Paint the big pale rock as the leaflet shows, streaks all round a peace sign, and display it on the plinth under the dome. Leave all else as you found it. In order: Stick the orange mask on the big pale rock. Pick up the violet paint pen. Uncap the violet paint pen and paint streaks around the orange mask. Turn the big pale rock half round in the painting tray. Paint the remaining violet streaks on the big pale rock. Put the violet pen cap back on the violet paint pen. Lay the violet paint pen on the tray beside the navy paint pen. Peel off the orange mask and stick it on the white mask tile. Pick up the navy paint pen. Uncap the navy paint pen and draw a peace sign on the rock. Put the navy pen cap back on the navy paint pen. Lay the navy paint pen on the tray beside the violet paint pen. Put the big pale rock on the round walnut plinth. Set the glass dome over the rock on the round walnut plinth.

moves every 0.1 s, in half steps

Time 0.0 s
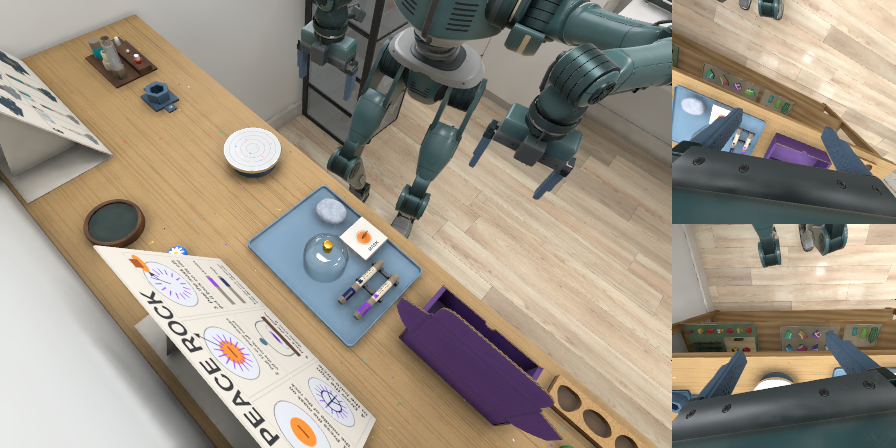C559 R506649432501600499586499448110e458605489 L584627353500600500586500449110e649583390

hold
B504502502
B515507507
B530514512
B542521517
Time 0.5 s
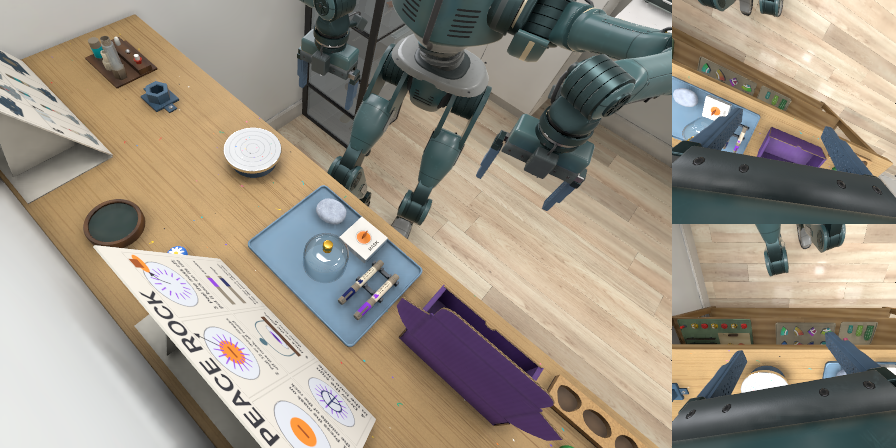C559 R507649421501600499587499450110e457605480 L587626344500600499587500451110e650583385

B548524520
B548524521
B543522519
B535517515
B522511510
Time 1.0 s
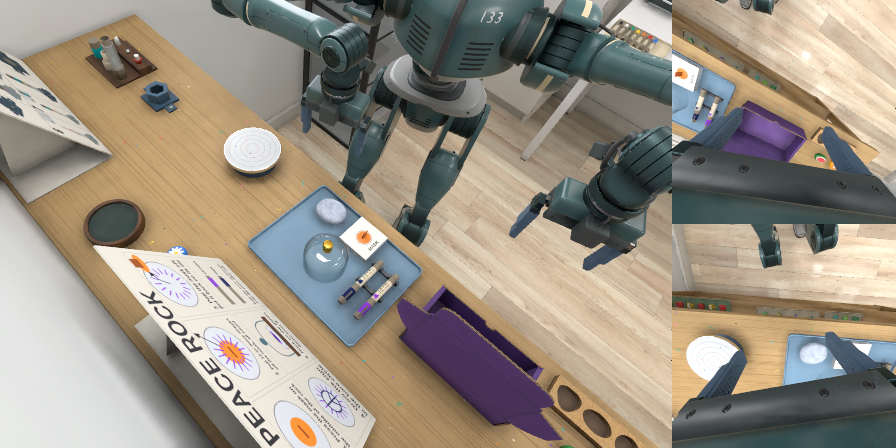C559 R511650389501600500590499456110e457605444 L596627318500600500590500457110e657583363

hold
hold
hold
hold
hold
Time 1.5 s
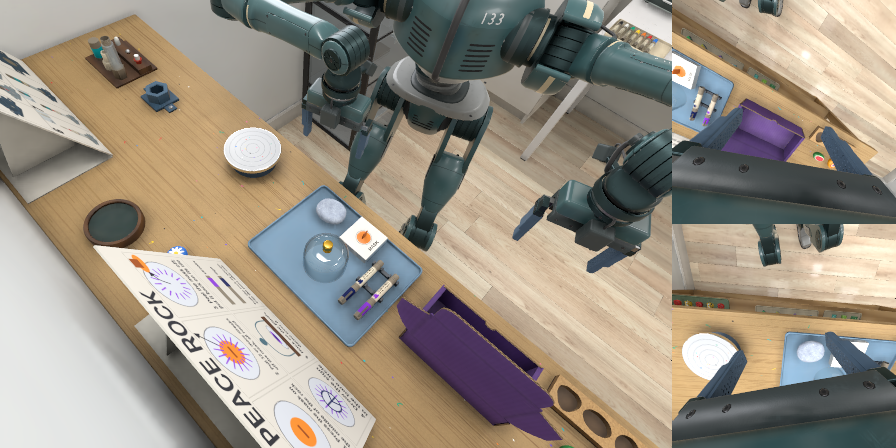C559 R511649389501600499590499457110e458605441 L596627318500600500590500457110e657583362

hold
hold
hold
R509502479500504500460 L487508505494470507460
R519506459500510500460 L473514510491438514460
R523508452500512500460 L469518510490428518460
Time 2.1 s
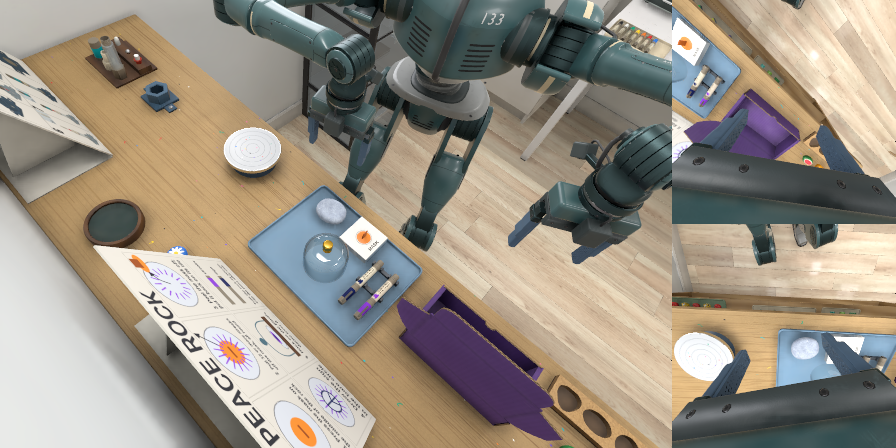C559 R514650383501600500588499453096e460605437 L593629320494600494599505485091e659584362

R521506451500512500460 L467518509492428519460
R521506453500510500460 L467518509493428521460e513500507
R521508453500510500460 L465520509495428523460e513498507
R521510453500510502460 L466522507498430526461e511502505
R521510451500512502460 L464522506500428529500
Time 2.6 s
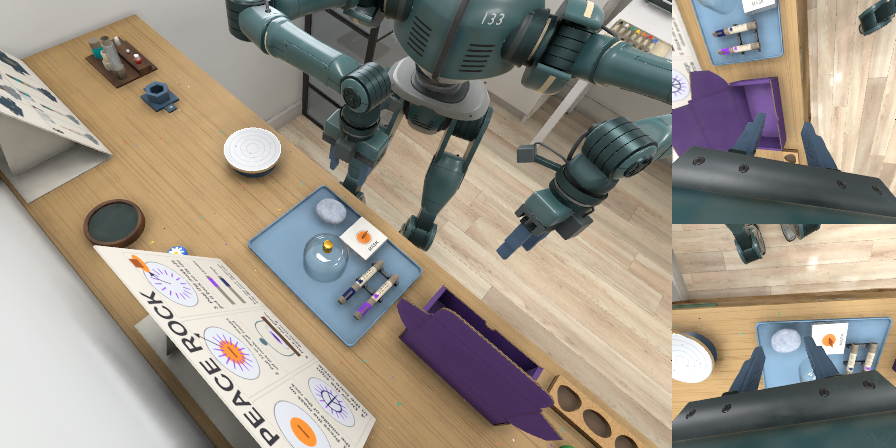C559 R519652371500600500583500445055e468605426 L584634322482597482587524542051e662585363

R521512451500512500467 L464524504502428529500
R521514453498510500500 L463526502501432531500
R521516453498510500500 L461528501503432533500
R521516453500510500500 L459530501507432534500
R520516455500510500500 L457532499508434537500e487502493
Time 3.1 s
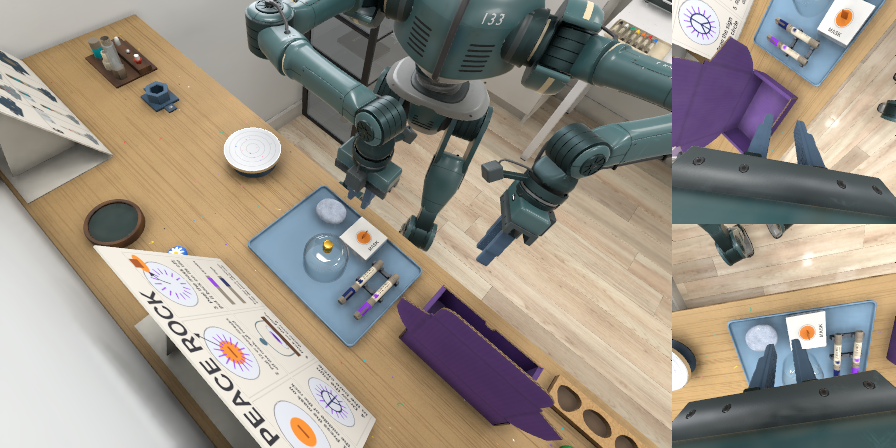C559 R525656358500600500577500436022e478607417 L574641323470590469534540585030e662587362

R520518457500510500500 L456534496510436539500e486506491
R517518461500510500500 L454532496511436541500
R513518468498508500500 L454536494513438542500
R509518479 L452538493515440544500
R505518489500502500500 L452538493514442546500
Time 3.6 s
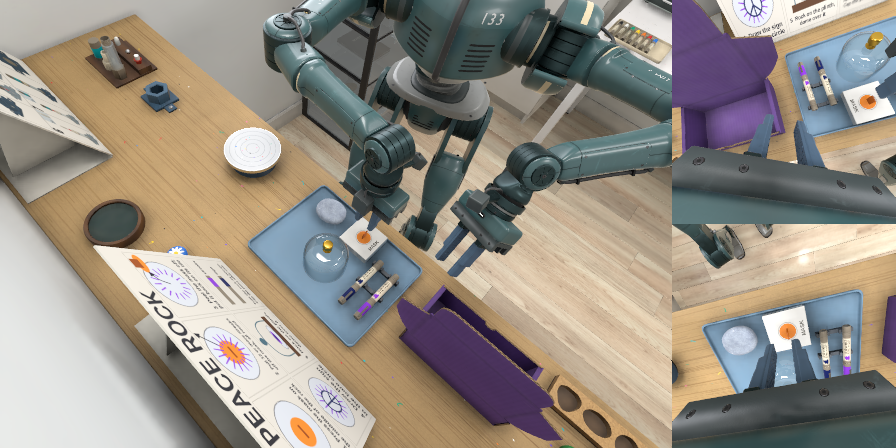C559 R529661349500600500572500431022e486609411 L560652321457579457461527588030e657591358

R503518495 L452538493516442547500
R500518498 L455540492518446547500
L467540493513462536500
L482538496508480520500
L494524499
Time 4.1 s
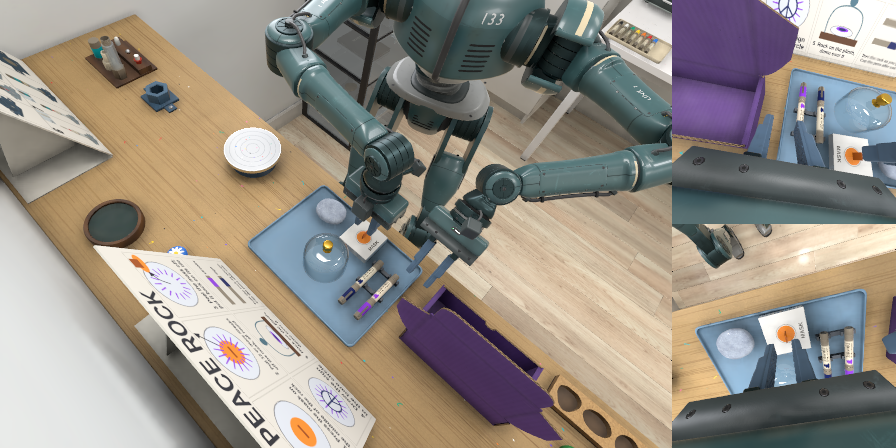C559 R529664348500600500572500430022e487611411 L551663320451571450429500570030e651603354

R500500500 L498508500500498502500
L500500500500498500500
hold
hold
R504528499
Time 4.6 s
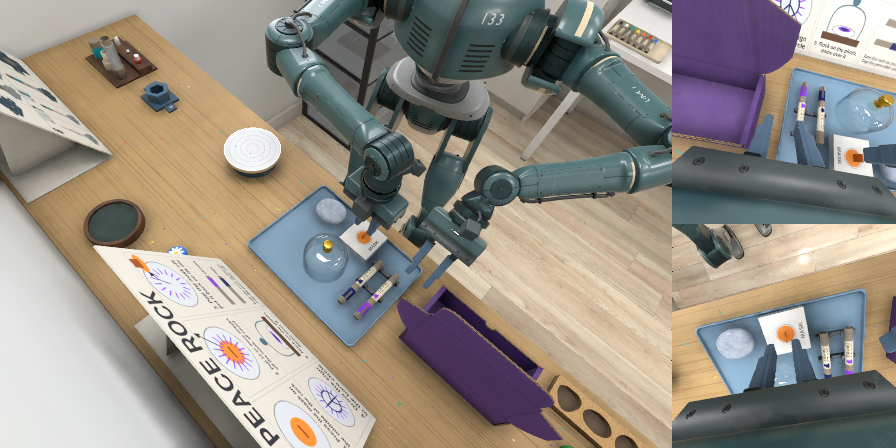C559 R529665348500600500572500430022e487611411 L551663320451571449428500569030e650604354

R507552495
R505548497
R502528498
R500512500
R500504500
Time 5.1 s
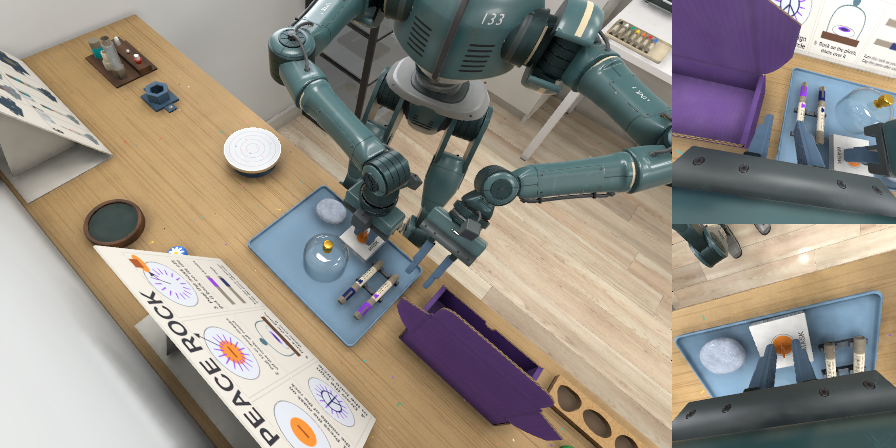C559 R530674348500600500572500430022e488616410 L551663320451571449428500569030e650604354

hold
R500500500500500500478
hold
hold
hold
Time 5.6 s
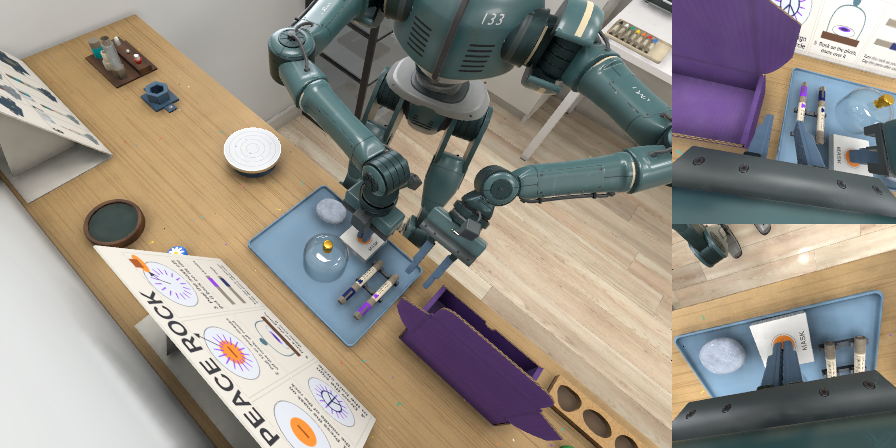C559 R530674348500600500572500430002e488616410 L551663320451571449428500569030e650604354

hold
hold
R500478500
R500456500500502500500
R497450503500512500500
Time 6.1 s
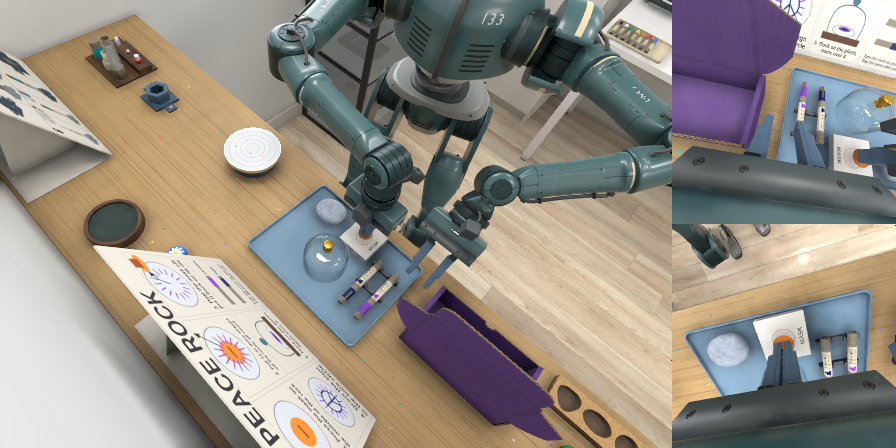C559 R530669348500600500571500430001e488613410 L551663320451571449428500569030e650604354

R492460508500526502500
R482472516500544502500
R474482525500558500500
R471490528500564500500
R472496526500564500500
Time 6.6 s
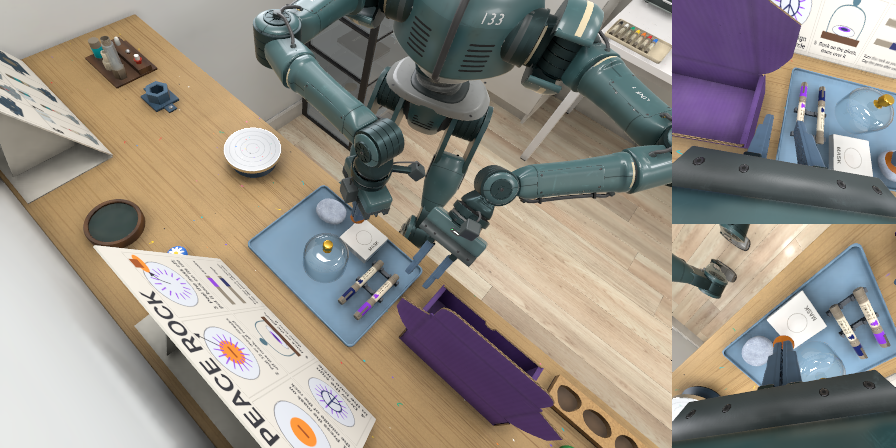C559 R525662353500600500536500407001e481610414 L551663320451571449428500569030e650604354

R472498524500564500500
R472498524500566500500 L498500500
R472498526500566500500 L487504501e484494497
R472498526500566500500 L477508503
R472500526500564502500 L473508502
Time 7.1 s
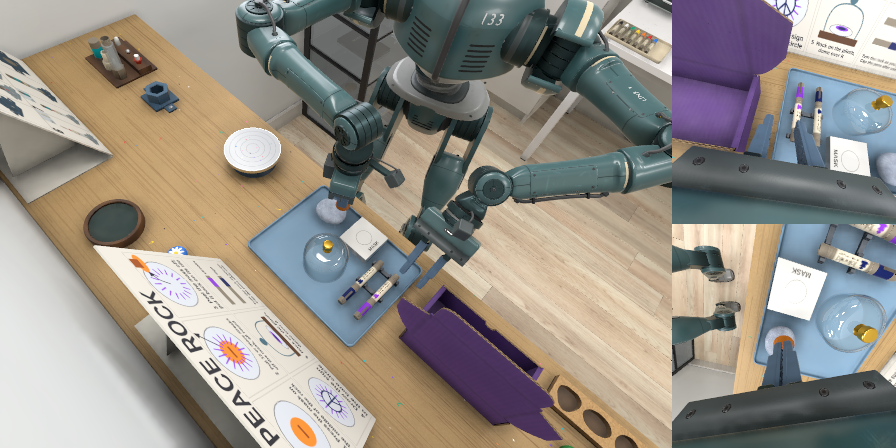C559 R517661361500600500469500405001e473610421 L547664320451571449428500570030e648603353

R474502525500562502500 L473508502
R482510518500548500500 L472508504
R490518510500530500500 L473508502
R495514503502514500500 L484504500
hold
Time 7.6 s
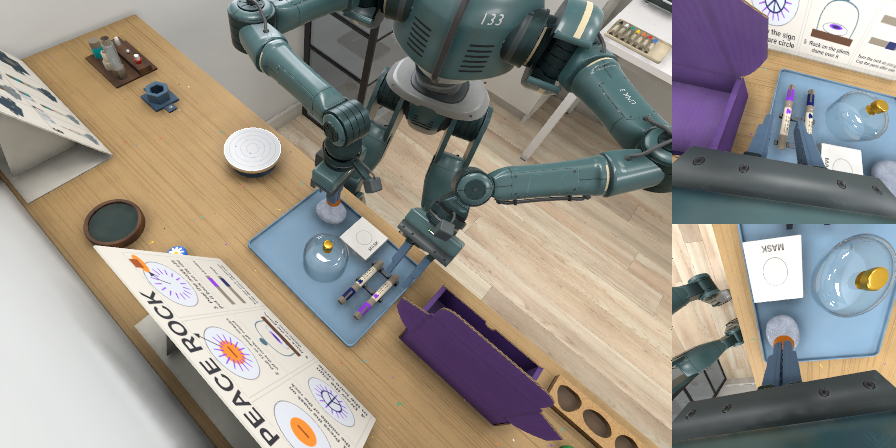C559 R513664364500600500441500419001e469611425 L542666321451571449428500569030e641605352

R502500500 L500500502
hold
hold
hold
R500524502498494500500 L485534493
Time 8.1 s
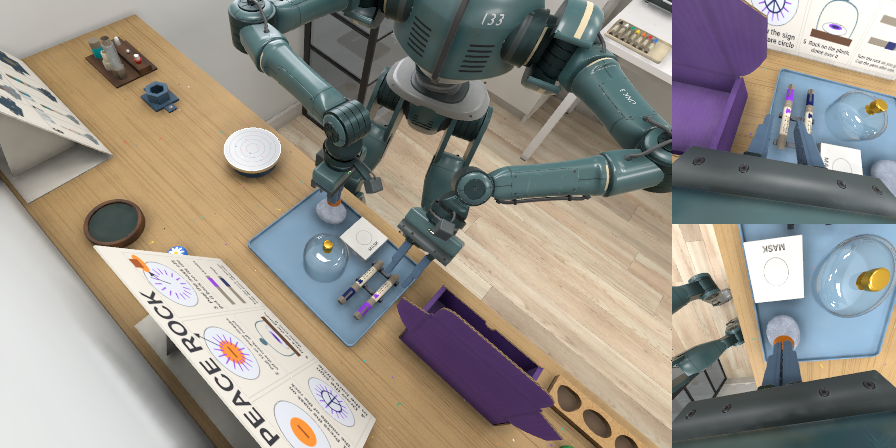C559 R513664364500600500442500419001e469611425 L541666321451571449428500569030e641605352

R500548502498490500500 L470566489500502500500
R498546502 L477562493e468534495
R500528500500498500500 L493538496e486518497
R500514502 L502516500e496508499
R500510500
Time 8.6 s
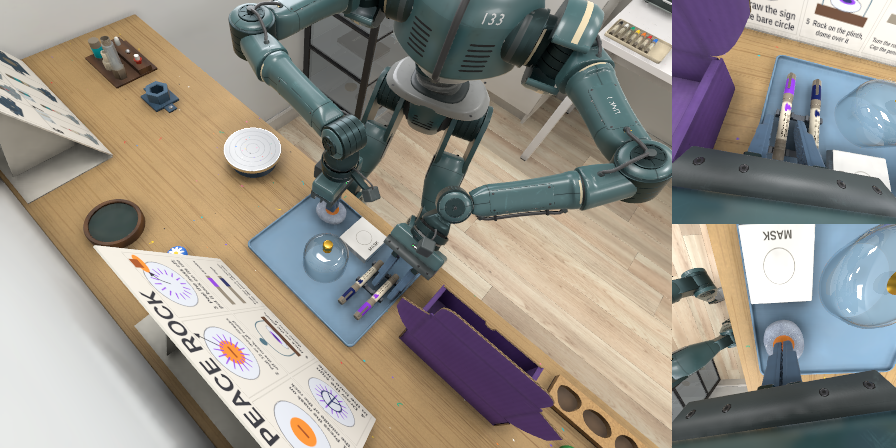C559 R513673364500600500445500416001e469615425 L538678320451571450429500570030e635612351

L500500500
hold
L500502498500500500470
hold
hold
hold
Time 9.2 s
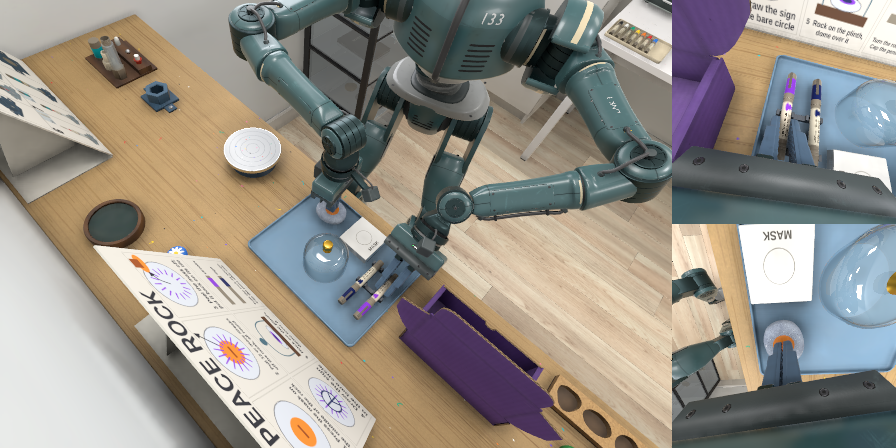C559 R513673364500600499445500416001e469615426 L538678320450571450429500570013e635612351

hold
hold
hold
L498500500
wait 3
R498504500 L500476500
R498502500502500500515 L502452500500502500500
L508436508500508500500
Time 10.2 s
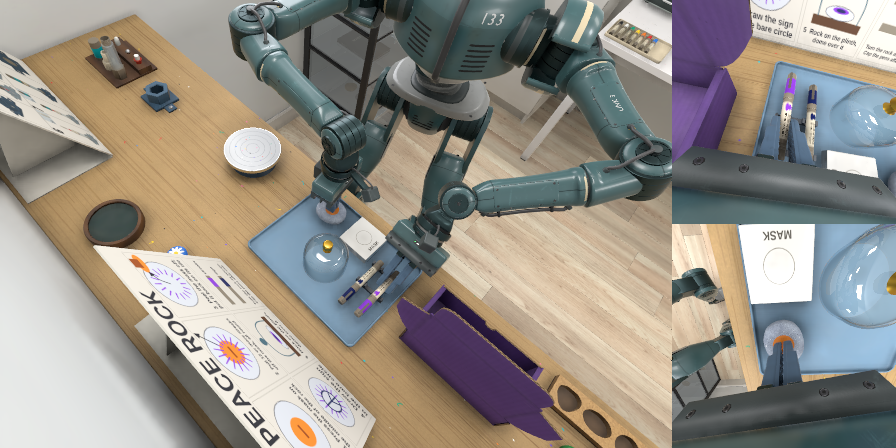C559 R513673364501600500445500416002e469615425 L537674320450571450429500570012e636609351

R500496500 L516434520500518498500e537450508
R502468500 L534446540503540497500e564448516
R501442504497500497516 L547462558503558495500e581454524
R495436530484502480500 L541476563503564495500
R487438557468506460500e417500617 L526484565504564493500
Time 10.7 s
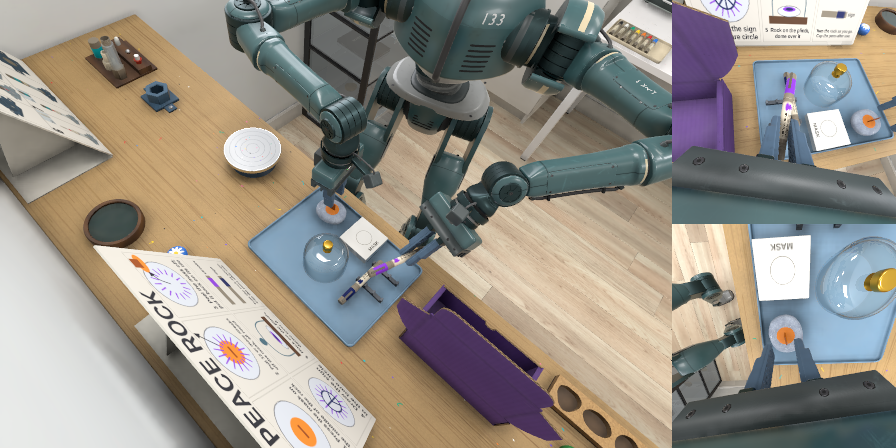C559 R513663367506600495445499417032e464612430 L547660331437573473461501592012e652597355

R487440567460506448500e413512651 L509490570502566490500
R496438565459506446500 L502496572500568490500
R508442555459506444500 L499500567500568490500
R519444545460506442500 L496498565502568490500
R529448537462504442500 L488496563507558506500
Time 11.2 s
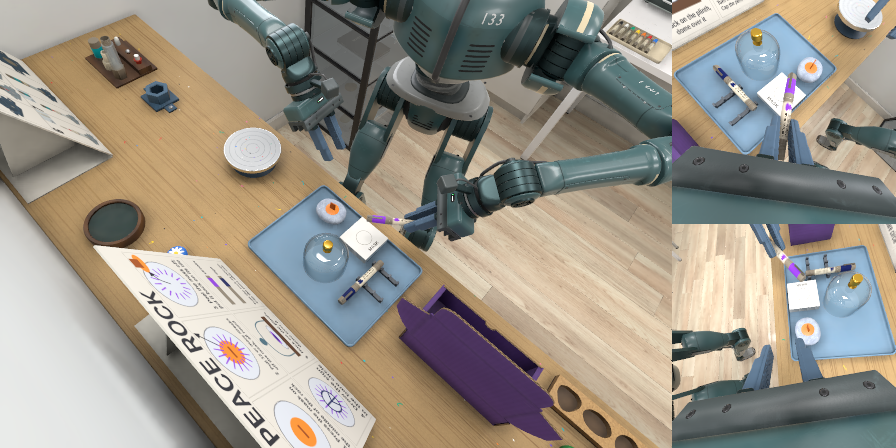C559 R513647383550576459439498421032e449617470 L548658349440579513522501598012e653600355

R535452528461502444500 L480492561516546528500
R525468516474502461500 L474488560523536544500
R507488506489502483500 L471486557527532551500
L467484556531530556500
L466482552531528554500
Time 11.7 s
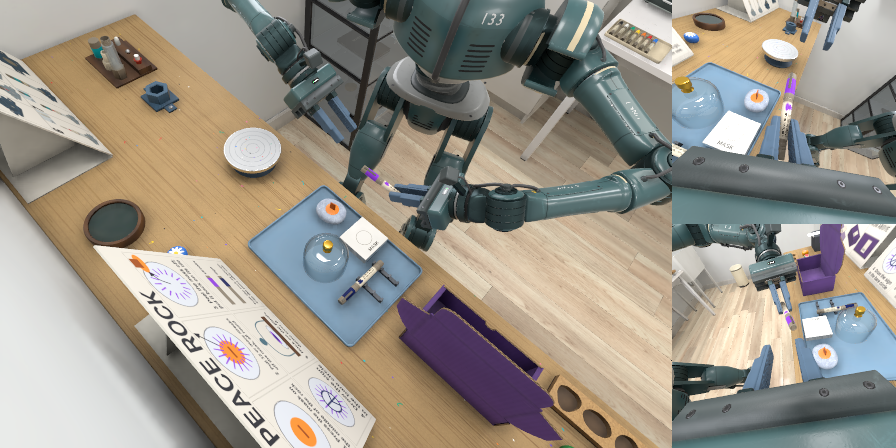C559 R518640387567550445437500422032e449620485 L541655365427546550555497583012e654621355

L468486544522520540500
L470492534510510521500
L479496522
hold
L500500502500500500500
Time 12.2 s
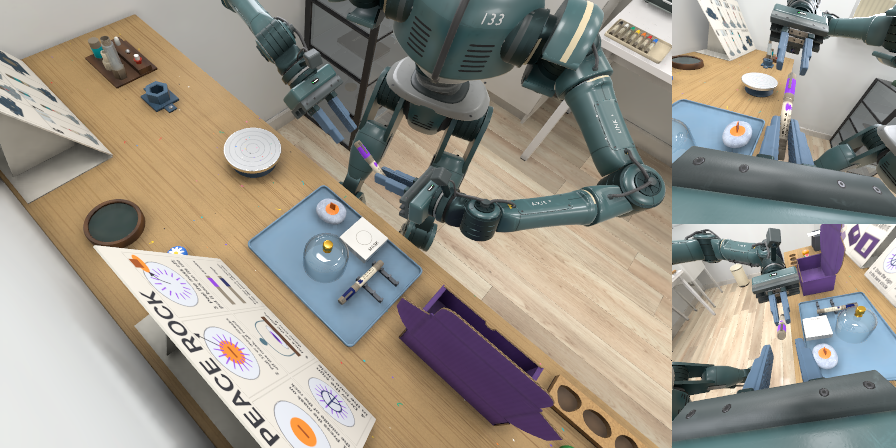C559 R517640387567550445437500422032e449620485 L534653373425526561563500578012e649631356

hold
hold
R519504488
R537508473
R540516468
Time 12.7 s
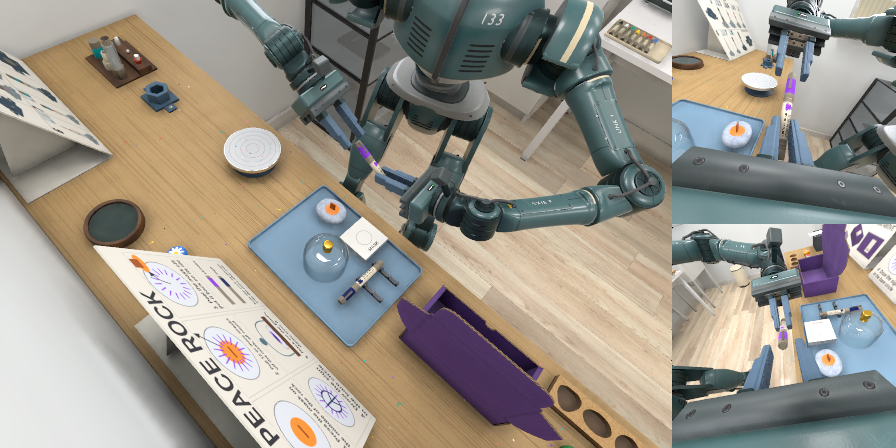C559 R523641383568550445437500422032e449621480 L534653373425526561563500578012e649631356

R535522473
R525518481
R515512487
Re500492490
hold
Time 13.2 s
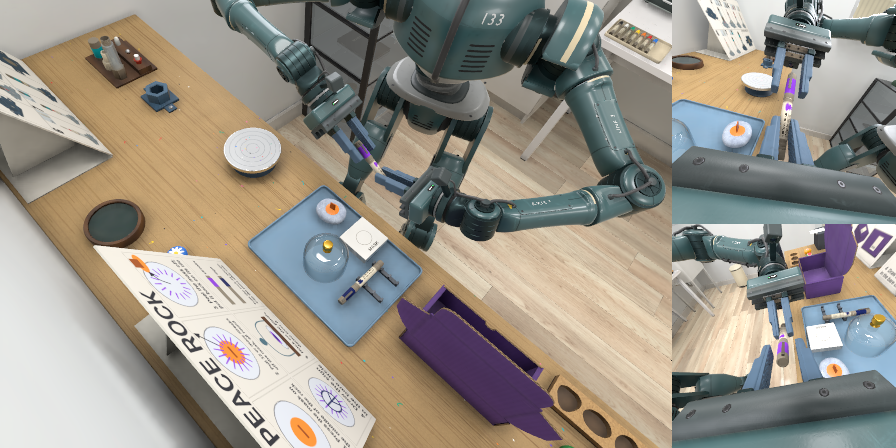C559 R527645379567550445437500422032e449623472 L534653373425526561563500578012e649631356

hold
R502500500500500500468
hold
R500500500
hold
hold
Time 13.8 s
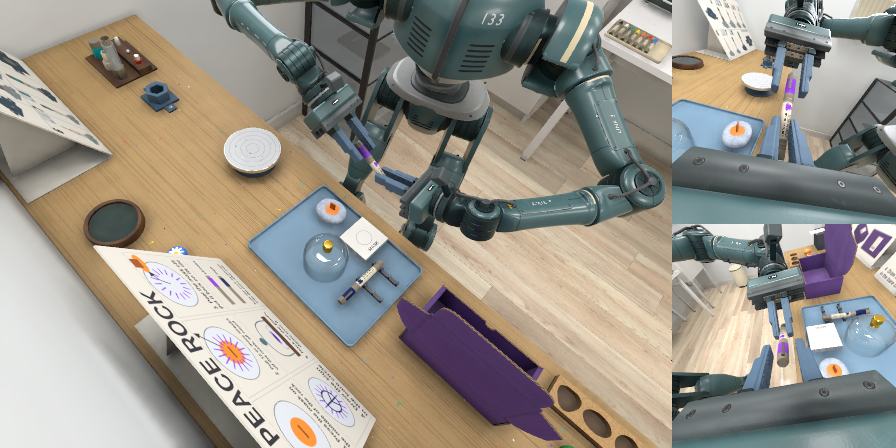C559 R528645379567550445437500422032e449623472 L534653373425526561563500578012e649631356

hold
hold
hold
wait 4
R498498502 L502502498
R493496503 L505504495500500500500
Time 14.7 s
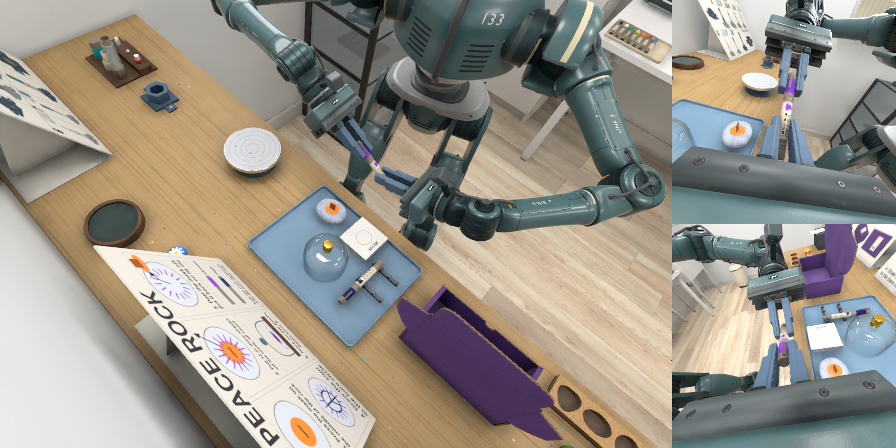C559 R528644379568550445437500422014e449623472 L534653373425526561563500578012e649631356

R491494504 L508506492
R488492508 L511510488
R483488511 L516512485
R479484514 L521516480
R487488513 L513508489e510496502
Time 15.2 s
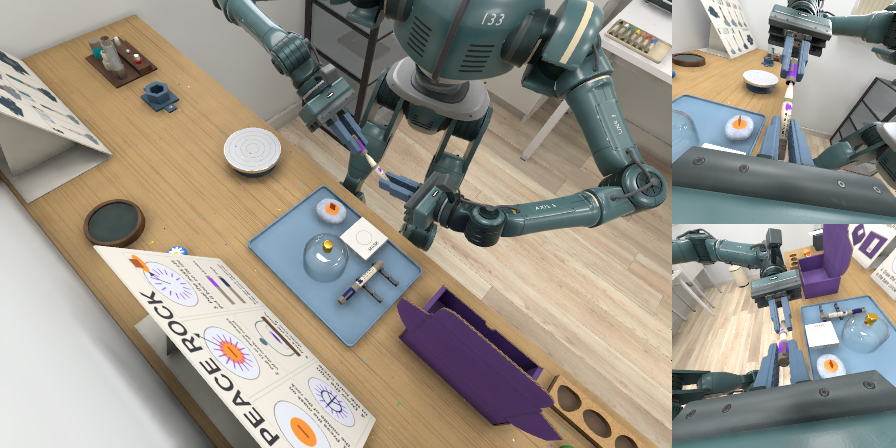C559 R525643381567550445437500422014e449622475 L537655371425526561563500578012e651632356

R490492508 L508506492e508496502
R493496505 L505504497e504498501
hold
L500500500
hold
R498498502 L498498498493500503500
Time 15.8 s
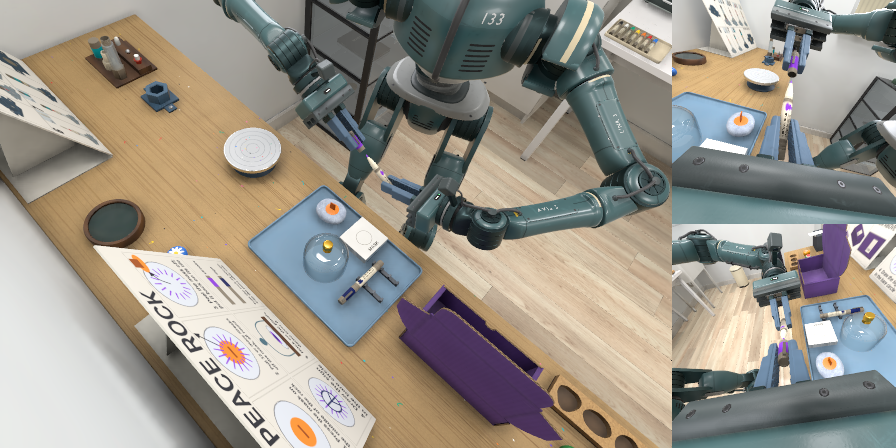C559 R523641382567550445437500422014e449621477 L538656370425526560563500578012e651632356

R483490513500498502500 L498494489467502511500
R466484523499492506500 L500488482438504519500
R460496522498474520500 L501484478424508520500
R460516514498458534500 L499484475422512517500
R463532502499450543500 L497486475423518516500e502458492
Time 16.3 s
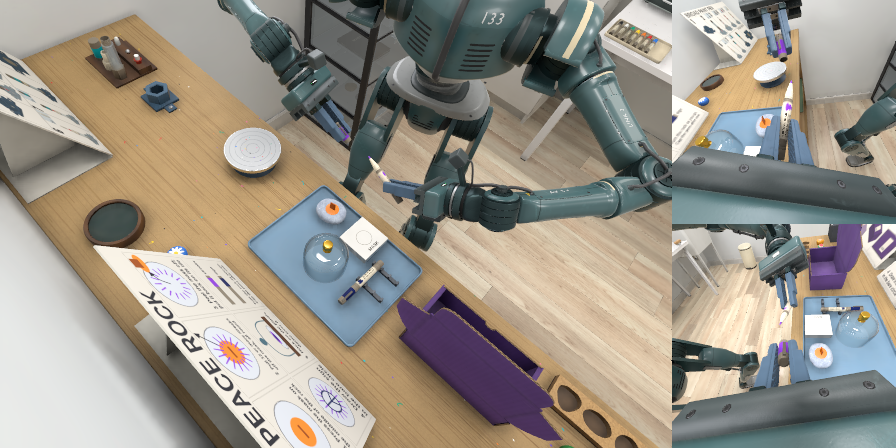C559 R515641387568559457452491413014e449620479 L538652365423544546564548560012e654625356

R464540496498448545500 L497486479423520514500
R464542496498448545500 L494488482424524512500
R464542496498448545500 L491490484424528510500
R462542494498448547500 L487490487426530508500
R462538494496448544500 L484492490427532506500
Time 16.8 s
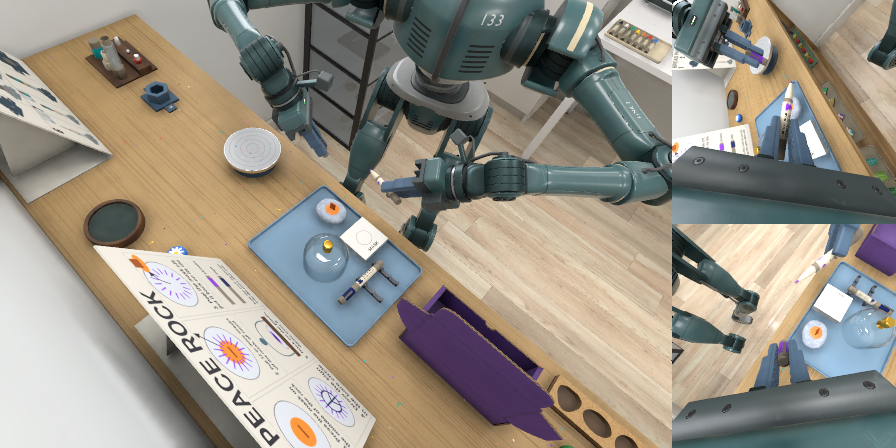C559 R505652385551585486506479402014e450620462 L535649360426562526563578496012e651617354

R462538494498448545500 L480494496427536504500e471472492
R461538491498450545500 L476494499430540503500e470470489
R459540491496448544500 L470498504432542503500e465476490
R457540488496450544500 L466500507432542503500e463482492
R465538490498456538500 L463502510432542503500e459482493
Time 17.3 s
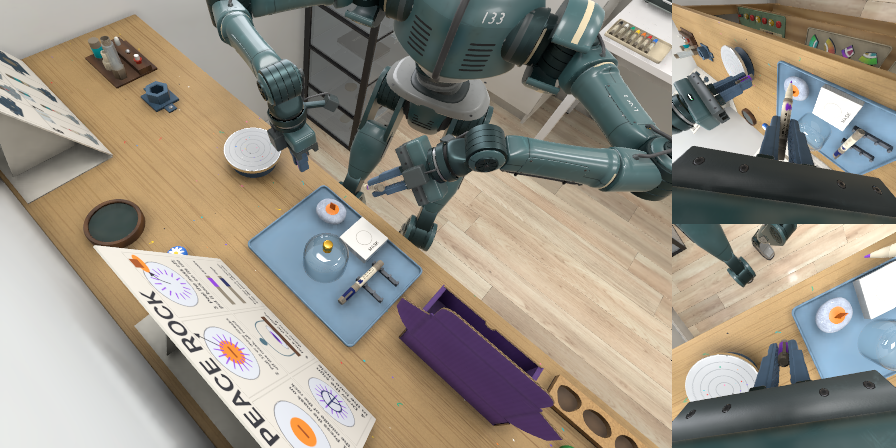C559 R494663383515599500558491419014e453618450 L528648361429570508545553428012e642610351

R475536492499464533500 L460504514432544501500e454482494
R484536497498478518500 L458504513433544499500e452478495
R494534499 L462506514437540498500e453478498
R500522500 L473512510457526499500
R502508500 L486518507482512498500
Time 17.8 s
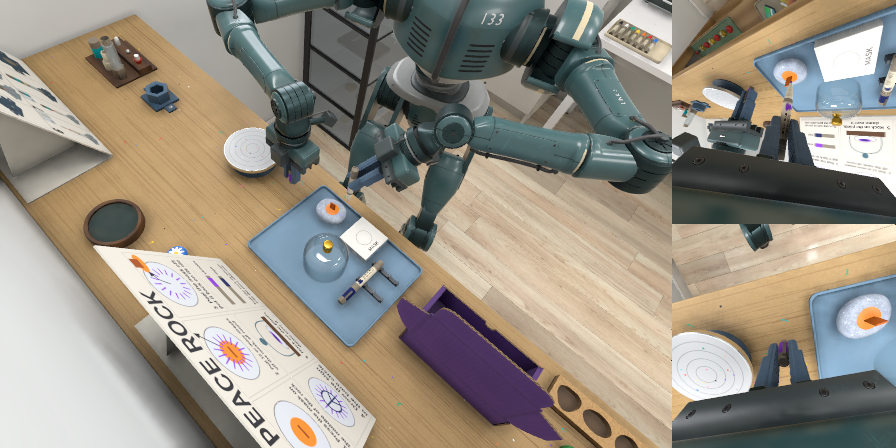C559 R490672382500600500572500431014e455620448 L518650364430571493512502401012e630605351

L495524503
L498526500500500500500
L500516500
hold
L500500500
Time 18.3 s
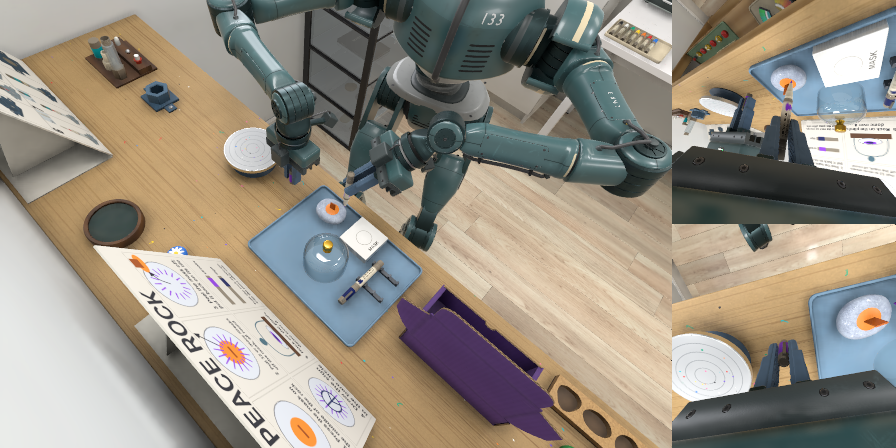C559 R491672382500600500572500430014e455620448 L517654365430571493510500401012e629608350

hold
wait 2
R500514500 L484508498
R500528500 L472514498
R498528500 L478516499
R500518500 L492512500
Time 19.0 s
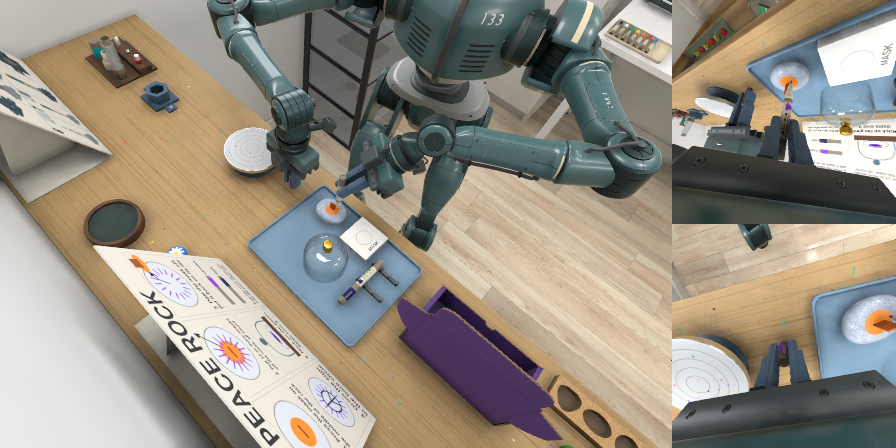C559 R491676382501600500572500430014e455622448 L513657364430571493510500401012e625609350

R502508500 L500512500
L500514498
L498512498
hold
hold
hold
